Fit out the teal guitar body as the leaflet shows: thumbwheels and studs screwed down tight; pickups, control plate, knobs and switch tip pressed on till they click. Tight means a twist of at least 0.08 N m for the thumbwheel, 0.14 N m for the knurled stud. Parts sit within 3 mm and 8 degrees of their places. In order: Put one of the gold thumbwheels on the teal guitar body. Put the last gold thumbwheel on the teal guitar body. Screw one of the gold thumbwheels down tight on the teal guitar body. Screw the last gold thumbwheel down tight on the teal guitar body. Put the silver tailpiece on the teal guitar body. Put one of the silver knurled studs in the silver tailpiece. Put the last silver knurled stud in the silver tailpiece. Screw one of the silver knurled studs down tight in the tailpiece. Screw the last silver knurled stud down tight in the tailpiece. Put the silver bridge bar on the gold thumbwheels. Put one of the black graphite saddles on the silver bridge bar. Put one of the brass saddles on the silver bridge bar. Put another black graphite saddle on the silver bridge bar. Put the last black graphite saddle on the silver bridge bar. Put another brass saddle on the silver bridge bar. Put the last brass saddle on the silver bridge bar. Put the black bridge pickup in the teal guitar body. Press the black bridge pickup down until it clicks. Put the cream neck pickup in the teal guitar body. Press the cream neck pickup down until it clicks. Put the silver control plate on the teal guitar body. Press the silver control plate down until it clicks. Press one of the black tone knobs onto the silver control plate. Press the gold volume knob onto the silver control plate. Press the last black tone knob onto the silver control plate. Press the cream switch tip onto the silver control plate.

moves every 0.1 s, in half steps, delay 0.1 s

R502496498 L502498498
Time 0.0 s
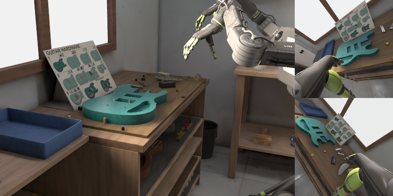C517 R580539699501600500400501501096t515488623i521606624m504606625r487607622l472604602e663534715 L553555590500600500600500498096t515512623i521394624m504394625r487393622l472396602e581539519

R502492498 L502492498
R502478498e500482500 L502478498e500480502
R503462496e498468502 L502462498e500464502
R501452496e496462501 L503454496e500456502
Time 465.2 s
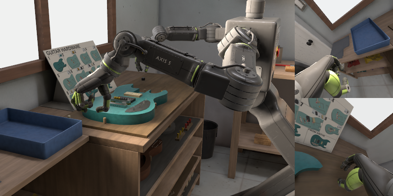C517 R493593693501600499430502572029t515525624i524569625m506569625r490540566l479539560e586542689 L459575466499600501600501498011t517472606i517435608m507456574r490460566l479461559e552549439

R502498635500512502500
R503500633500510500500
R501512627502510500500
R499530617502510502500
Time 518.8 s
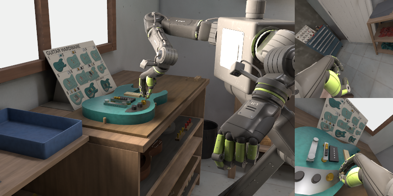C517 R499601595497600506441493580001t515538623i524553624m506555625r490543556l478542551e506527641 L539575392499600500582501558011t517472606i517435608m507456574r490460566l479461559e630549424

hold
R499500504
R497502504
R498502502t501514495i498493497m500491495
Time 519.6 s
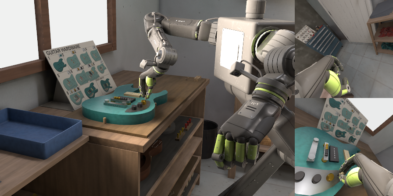C517 R498602594497600506441493580002t515537624i524553625m506555625r490543556l478542551e505528640 L539575392499600500582501558011t517472606i517435608m507456574r490460566l479461559e630549424

R503500504t501515495i498493497m500492496
R501500506t500511496i499494497m499493496
hold
R499500504t500513495
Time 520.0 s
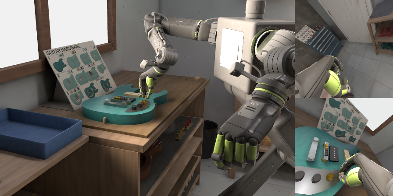C517 R499602595497600506441493580002t515537624i524553624m506555625r490543556l478542551e506528641 L539575391499600500582501558011t517472606i517435608m507456574r490460566l479461559e630549424

R500502502t500512496i498494498m500493497
R500502502
Rt501514495
Rt501512496
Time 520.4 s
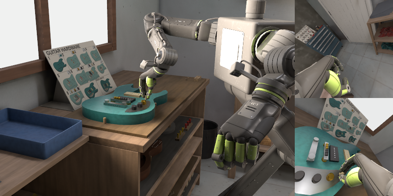C517 R498602595497600506441493580002t515537624i523554625m507555625r490543556l478542551e506528641 L539575391499600500582501558011t517472606i517435608m507456574r490460566l479461559e630549424

Rt501514495m499492496
Rt501517494i498492497m499490495
R500506502t501518493i498491496
R500510502t501512496i499494498m499493497
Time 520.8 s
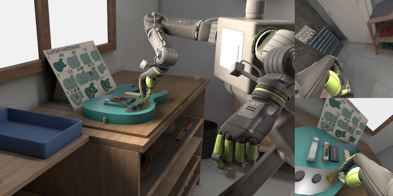C517 R498602595497600506441493580002t515537624i523554625m507555625r490543556l478542551e506528641 L539575391499600500582501558011t517472606i517435608m507456574r490460566l479461559e630549424

R502514502t501514495i499493497m499492496
R502516502t501516494i498493497
R499514504t501518493i498492496m500491495
R499510504i498492497
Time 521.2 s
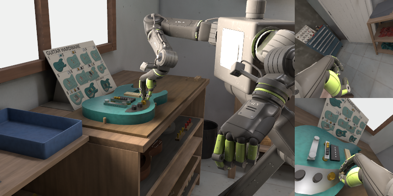C517 R498604595497600506441493580001t515537624i524553624m506554625r490543556l478542551e505529640 L539575391499600500582501558011t517472606i517435608m507456574r490460566l479461559e630549424

R501508504
Rm499491496
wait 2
R499504504t500509497i499496498m500495498
R501500504t500499500i500501500m501500500
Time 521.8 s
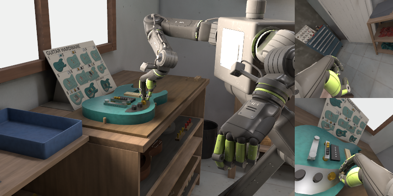C517 R498604595497600506441493580001t516538624i524553625m506554625r490543556l478542551e505529640 L539575391499600500582501558011t517472606i517435608m507456574r490460566l479461559e630549424

Rt500498500i500502500m501502500
R500498502t500496500i500504500m500504500
R502484502t500493500i500509500m500509500r500499502l500499501e502486502
R502472502t499492500i500510500m500510500r501497503l501498505e503480504
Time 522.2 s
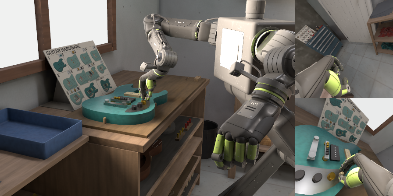C517 R498603595497600506441493580010t516533624i524558625m507559625r490542556l478542551e506528640 L539575392499600500582501558011t517472606i517435608m507456574r490460566l479461559e630550424

R502478502t499496500m500506500r500498506l500499503e502484500
R500490500i499503500r500499504l501498505
Rr500500503l501499504
Rr500500502
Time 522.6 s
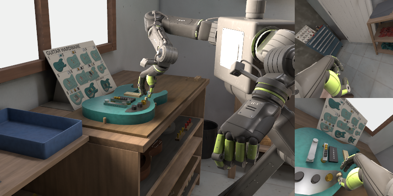C517 R499600595497600506441493580021t515529624i524565625m507565625r490540562l478539557e506526641 L539575391499600500582501558011t517472606i517435608m507456574r490460566l479461559e630549424

Rt500504501i500497501m500496501r500500504l501500503
Rl500500502
Rt500504500i500496500m500495500
Rt500505500i500494500m500494500r500500501
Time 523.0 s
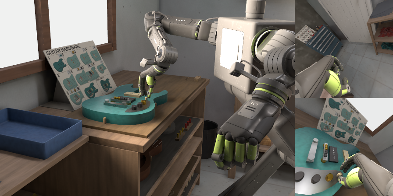C517 R499600595497600506441493580015t515532625i524562626m507561626r490540565l479539560e506526641 L539575392499600500582501558011t517472606i517435608m507456574r490460566l479461559e630549424

Rt500505500i500494500m500494500
Ri500495500m500494500
Rt500505500i500494500m500494500
Rt500505500i500494500m500495500
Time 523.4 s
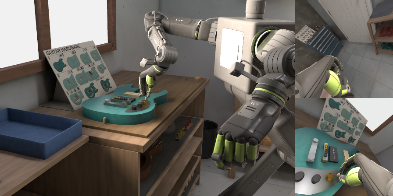C517 R498600595497600506441493580003t515537625i524556626m507554626r490540566l478539560e506526640 L539575391499600500582501558011t517472606i517435608m507456574r490460566l479461559e630549424

Rt500506500i500495500
R497504504493500495500t500504499i499497499m499497499
R495510505487500490500t501509497i499495498m499495497r500500499l501500498
R497510506489500492500t501512496i498494498m499494497r500500497l501500497
